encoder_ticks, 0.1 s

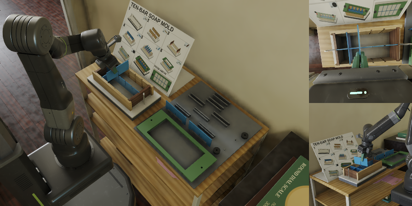R joints -40 9 116 -16 42 -132, 393 142 857, 31 1 -95, 5 -100 0, 2. Torso joints 291. Base. Camera -101 -710 1824, 41 47 -78, 75 -66 0
1597,2149,3372,1865,2521,542,2,291,0,0,2048

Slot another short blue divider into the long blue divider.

1597,2154,3377,1861,2510,547,0,291,0,0,2048
